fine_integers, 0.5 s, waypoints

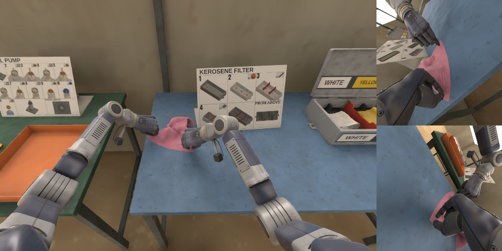R 574 -12 15, 36 1 -93, -2 100 1, 0, tips 15 37 124, 16 57 125, 6 44 74, -10 41 66, -22 39 60. L 654 172 14, 39 0 -92, -1 100 0, 0, tips 15 -44 122, 17 -54 124, 7 -44 68, -9 -40 60, -21 -40 54. Base. Head 0 45. Camera 115 1 615, 70 0 -71, 0 -100 0
57353,-1193,1503,-266,27721,133,0,1503,3669,12410,1596,5684,12516,640,4386,7410,-970,4061,6573,-2157,3928,5955,65404,17205,1406,-160,27418,-5,0,1516,-4372,12244,1659,-5352,12368,652,-4378,6759,-943,-3979,5971,-2095,-3990,5447,0,0,0,-21,7864

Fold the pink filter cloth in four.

53041,-3340,1349,-248,28727,-18,0,1610,4661,12053,1802,4701,12160,640,4386,7110,-969,4062,6273,-2057,3929,5655,59758,16086,1321,-196,28103,-19,22,1563,-4653,12168,1711,-5022,12284,659,-4489,6327,-1041,-4077,5721,-2110,-4097,5169,0,-16,-1,-26,7864
